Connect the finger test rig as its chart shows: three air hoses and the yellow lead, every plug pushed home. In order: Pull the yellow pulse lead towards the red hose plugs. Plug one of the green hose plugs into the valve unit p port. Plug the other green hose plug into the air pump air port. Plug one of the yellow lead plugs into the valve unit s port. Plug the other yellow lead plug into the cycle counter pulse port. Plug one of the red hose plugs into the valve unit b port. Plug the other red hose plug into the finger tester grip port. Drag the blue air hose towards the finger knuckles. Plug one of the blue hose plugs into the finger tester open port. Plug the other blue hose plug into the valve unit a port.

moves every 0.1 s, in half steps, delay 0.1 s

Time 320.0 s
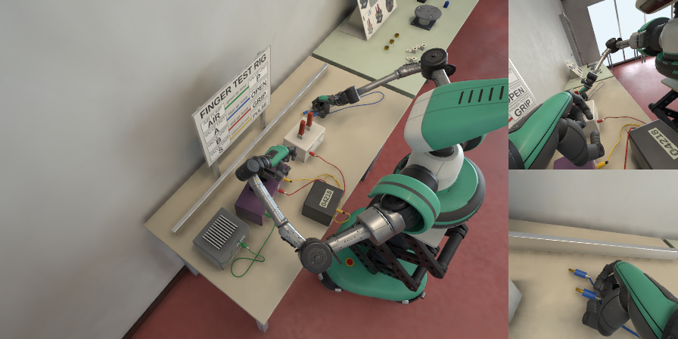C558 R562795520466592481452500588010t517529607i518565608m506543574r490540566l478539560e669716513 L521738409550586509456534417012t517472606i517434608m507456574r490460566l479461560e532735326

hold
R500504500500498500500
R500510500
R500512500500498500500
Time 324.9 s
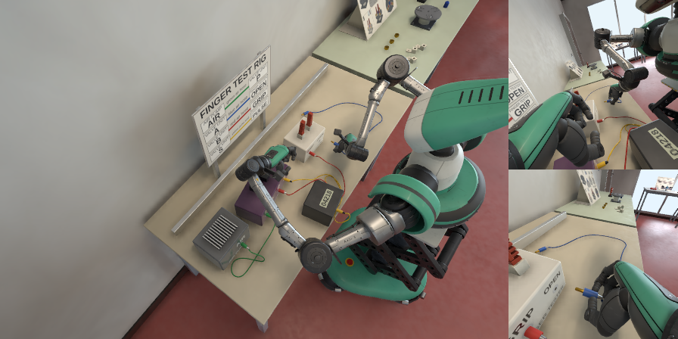C558 R576777458461586531562500578001t517535606i519557607m506545563r490542556l478541551e615699485 L521738409550586509456534417012t517472606i517434608m507456574r490460566l479461560e532735326

Le499492496
Le500478490
Le501466485
Le501462485
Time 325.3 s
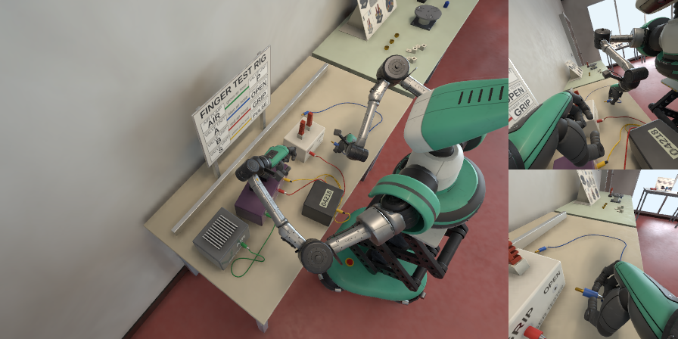C558 R576777458461587531562500578001t517535606i519557607m506545563r490542556l478541551e615699485 L521738409550586508456534417012t517472606i517434608m507456574r490460566l479461560e532731325

Le501466487
Le502470489
Le504472489
Le502470491
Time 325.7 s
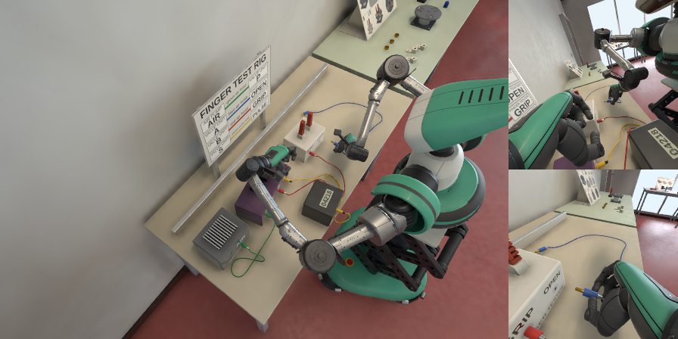C558 R576777458461587531562500578001t517535606i519557607m506545563r490542556l478541551e615699485 L521738409550586508456534417012t517472606i517434608m507456574r490460566l479461560e532724322

Le503474493
Le501476496
Le503478495
Le503480495
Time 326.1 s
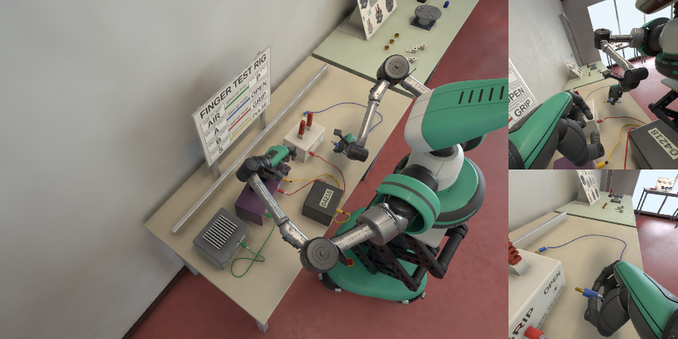C558 R576778458461587531562500578001t517535606i519557607m506545563r490542556l478541551e615699485 L521738409550586508456534417012t517472606i517434608m507456574r490460566l479461560e533720321

L500498500e503476495
Le503478495
Le503478495
hold
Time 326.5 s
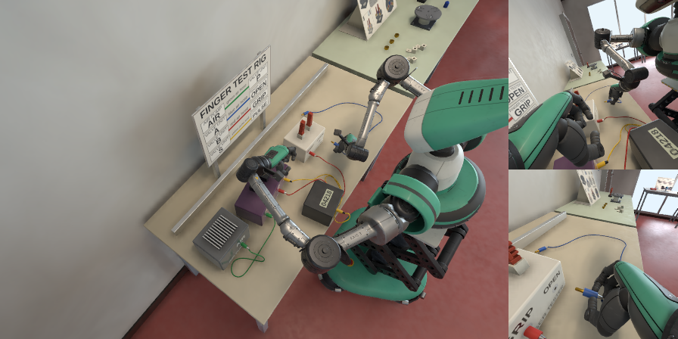C558 R576777458461587531562500578001t517535606i519557607m506545563r490542556l478541551e615699485 L521738409550586508456534417012t517472606i517434608m507456574r490460566l479461560e533715321

hold
hold
R495508505 L497502515500496500500
R488518513498502498500 L491506535500492500500
R480532523494504493500 L485510561500488500500
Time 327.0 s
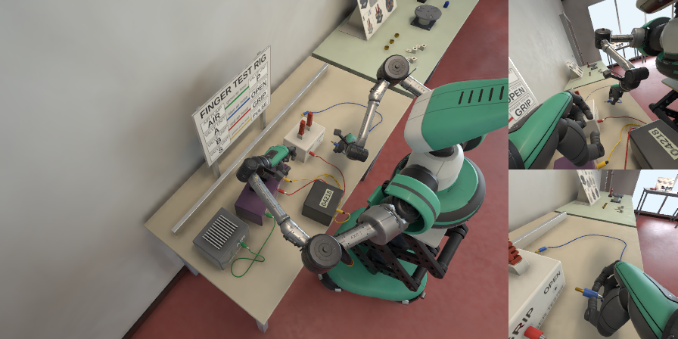C558 R575778458461586531562500578001t517535606i519557607m506545563r490542556l478541551e615699485 L520738410550586509457534416012t517472606i517434608m507456574r490460566l479461560e533714321

R475540528489506488500 L481514580502484500500e481486543
R473538528487508487500 L477518593502480500500e479490552
R475530526487508488500 L477518599500478500500e478490560
R480520519492504492500 L481522602500480500500
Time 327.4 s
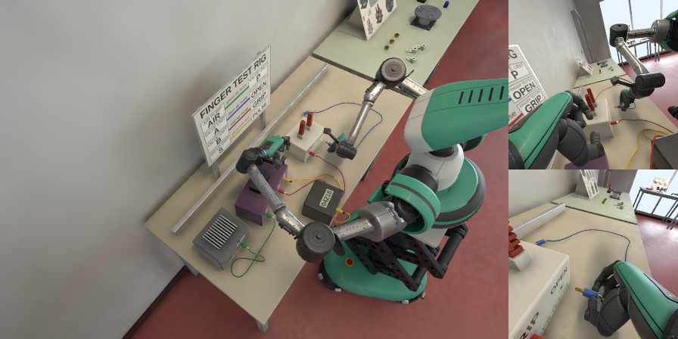C558 R571785463469591527566500575001t517535606i519557607m506545563r490542556l478541551e615704487 L517741425549586514466534413012t517472606i517434608m507456574r490460566l479461560e529712330

R483508514 L488524603502480500500
L498534601502482500500
R497500503 L508536601500484500500
L517540599500486502500
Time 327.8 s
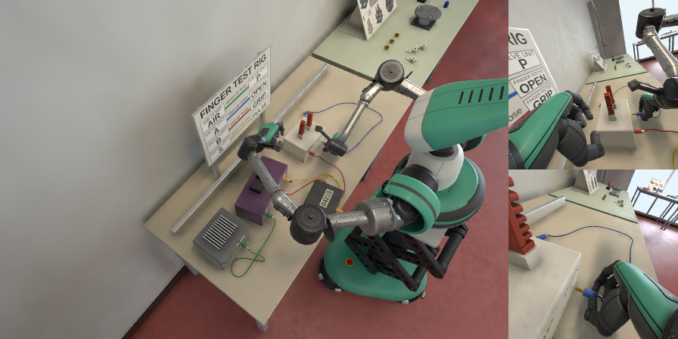C558 R568789466473593525567500574001t517535606i519557607m506545563r490542556l478541551e615706487 L514746446548586520478534409012t517472606i517434608m507456574r490460566l479461560e526712343

L525544597500488502500
L531548594502490502500
L536548590502490500500
L540546581500492500500
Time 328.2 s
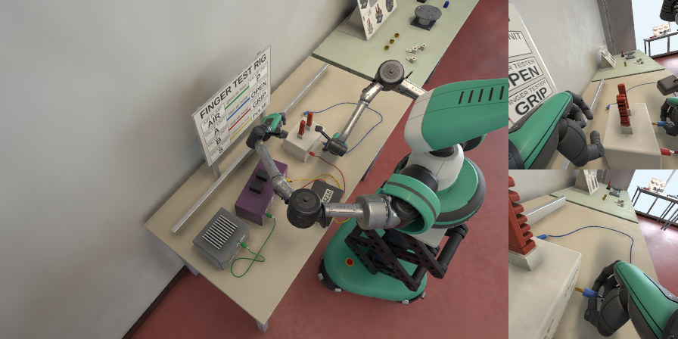C558 R567789466472593525567500574001t517535606i519557607m506545563r490542556l478541551e615706487 L520757469545586524485534407012t517472606i517434608m507456574r490460566l479461560e524716360

L544540570
L541532557
L536528543
L522528526
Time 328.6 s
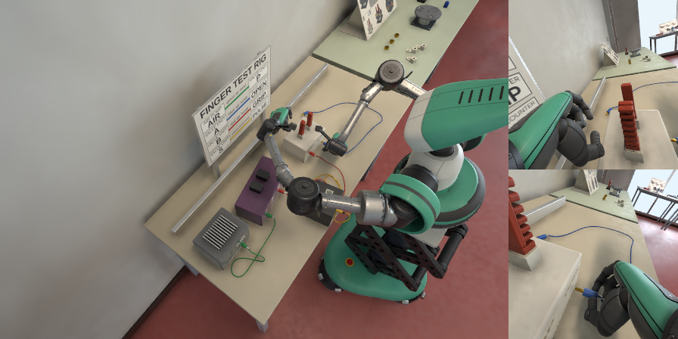C558 R567789466472593525567500574001t517535606i519557607m506545563r490542556l478541551e615706487 L528765482545586525487534407012t517472606i517434608m507456574r490460566l479461560e525718370

L510528510
L502518502
hold
hold
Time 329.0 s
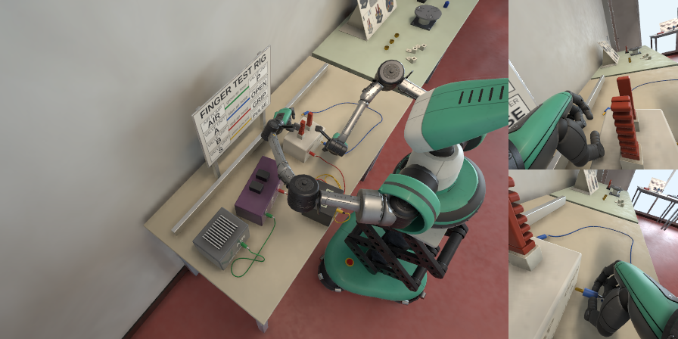C558 R567789466472593525567500574001t517535606i519557607m506545563r490542556l478541551e615706487 L530769485545586525488534407012t517472606i517434608m507456574r490460566l479461560e526720371

R498498502500502500500 L502498500500498500500
R495498505
R495498503
R495500503
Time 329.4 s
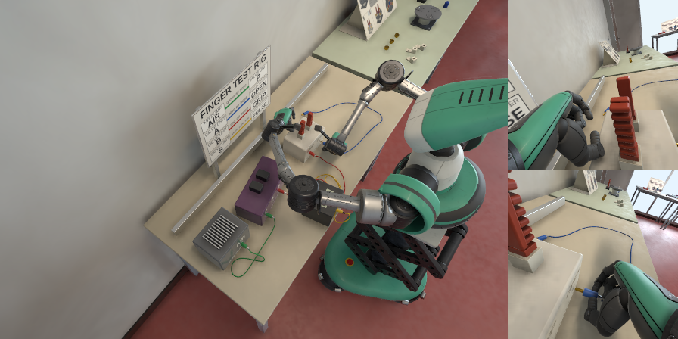C558 R567788467473593525568500574001t517535606i519557607m506545563r490542556l478541551e615706487 L531769485545586526488534407012t517472606i517434608m507456574r490460566l479461560e526720371

R495500503
R495498505
hold
hold
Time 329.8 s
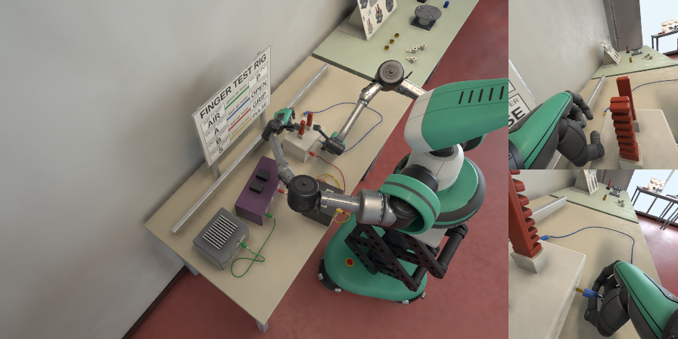C558 R566788468473593525568500574001t517535606i519557607m506545563r490542556l478541551e615706487 L531769485545586526488534407012t517472606i517434608m507456574r490460566l479461560e526720371

L500500500
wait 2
R498500502
R497500503
hold
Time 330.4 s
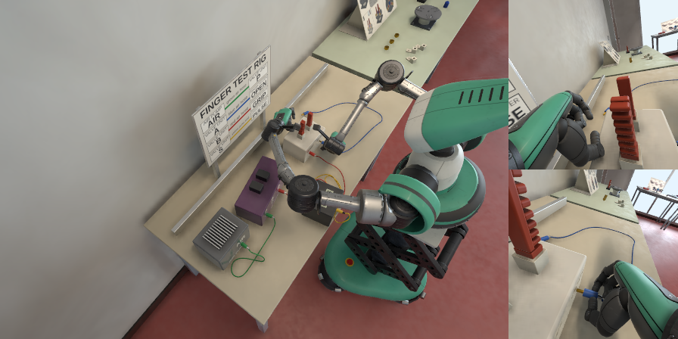C558 R565788468473593525568500574001t517535606i519557607m506545563r490542556l478541551e615706487 L530769485545586526488534407012t517472606i517434608m507456574r490460566l479461560e526720371

hold
hold
L500506500
L500510500
R498500502 L500514500
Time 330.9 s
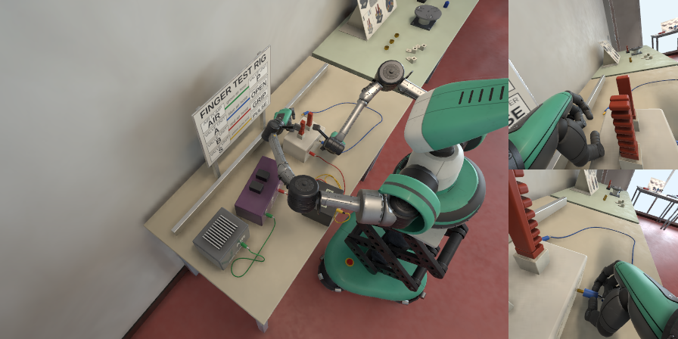C558 R565788468473593525568500574001t517535606i519557607m506545563r490542556l478541551e615706487 L530770485544586526488534407012t517472606i517434608m507456574r490460566l479461560e526721371

R497500503 L500512500
R495500505 L500510500
R493500506
R493500506 Lt500500501
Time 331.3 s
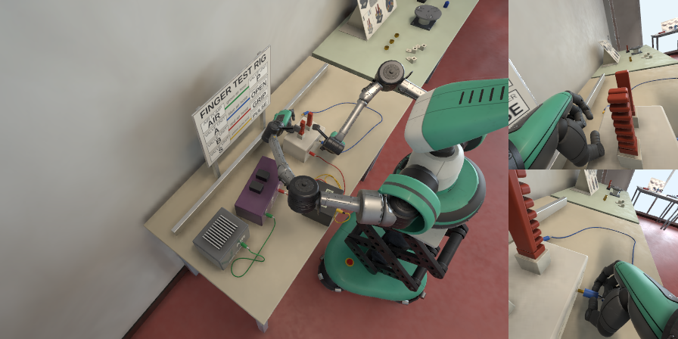C558 R565788468473593525568500574001t516535606i519557607m506545563r490542556l478541551e614706487 L530771484544586526488534407011t517471606i517434608m507456574r490460566l479461560e526722371

hold
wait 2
R495500505t504515492i503485492r500501500 L500508502t500501500
R493500506t505523486i505479486 L500512502
R489502506t505523485i505478485 L500516502
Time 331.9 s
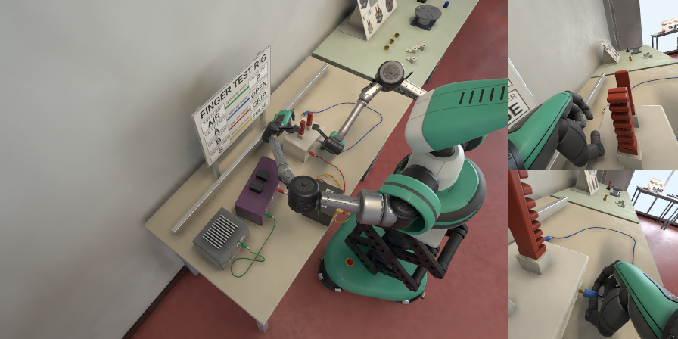C558 R564788468472593525568500574001t516535606i519557607m506545563r490543556l478541551e614706487 L530772484544586526488534407011t518472607i517434608m507456574r490460566l479461560e526722372

R489502505498500500500t505524484i505478484 L500520502
R485500507492500508500
R484498510483500514500
R482498512477500517500 L502520502
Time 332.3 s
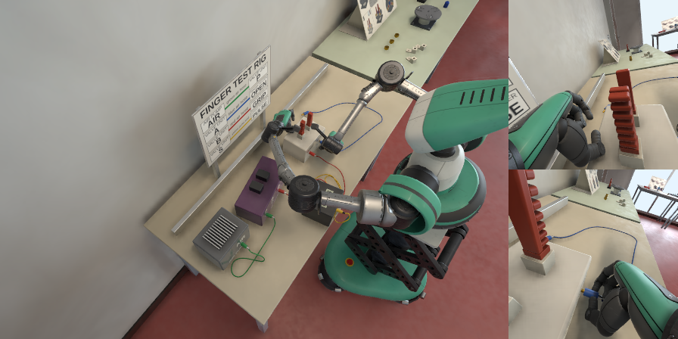C558 R563789469471593523568503573001t516536606i518557608m506545563r490543556l478541551e615706487 L530772484544586525488534407011t519471606i517434608m507456574r490460566l479461560e526722372

R481498514475500518500 Lt498502501
R481498514476498520500
R482498512476498520500
R486496511476500520500
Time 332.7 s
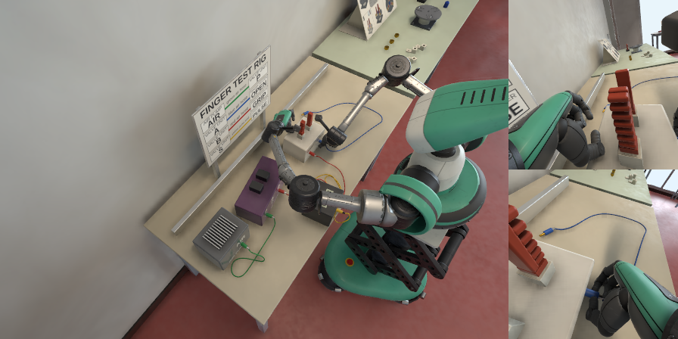C558 R562789469458591506566525571000t515536605i518558608m506545563r490543556l478541551e625707497 L530772484544586525488533406011t518471606i517434608m507456574r490460566l479461560e526722372

R484494512476500520500 Lt498502501
R484494512476498520500
R484494512477498517500
R484494510486500511500 Lt498503501
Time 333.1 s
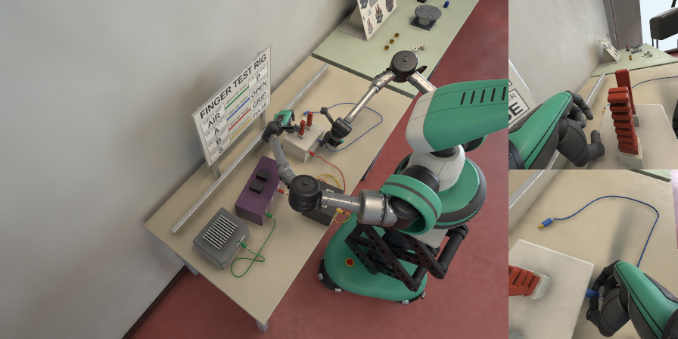C558 R562788469447584491561545565000t515536606i518558608m506545563r490543556l478541551e634709503 L530772484544586525488533406011t518471606i517434608m507456574r490460566l479461560e526722372

hold
Lt498503501
hold
R487494507t504518489i504481488
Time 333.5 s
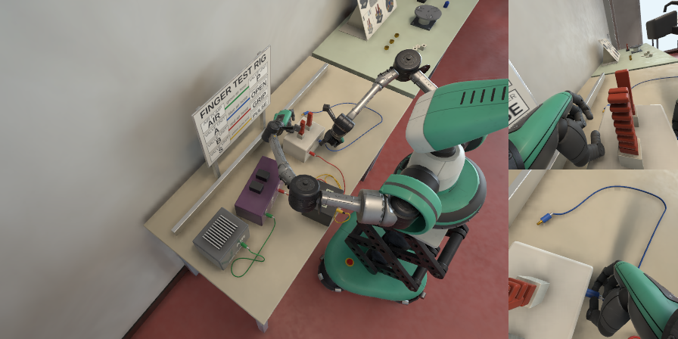C558 R561788469445583488560549563000t515536606i518558608m506545563r490543556l478541551e635709504 L530772485544586525488533406011t518471606i517434608m507456574r490460566l479461560e526722372

R497496503t501506497i501493497 Lt497503501
R505498497500500500500t500499500i500499500
R507500494t500499500i500501500
R503502495500500498500t500498499i500502499 L502518500
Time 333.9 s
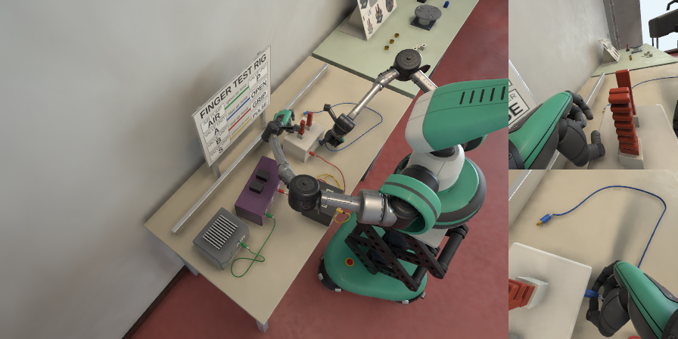C558 R562788469444582489560549563002t515535606i518559609m506545563r490543556l478541551e636709504 L530772485544586525488533406012t518472606i517434608m507456574r490460566l479461560e526721372

Rt500498500i500502499 L502510498502502500500
R500498500t500494500i499506499m500500502r500499501l500499501 L500498498
R502488500t501493501i499507499m500499506r500500503l501498503 L495484495502500500500
R503474497t501496500i499505500r500499504l501498505 L491468486502500502500t497502501
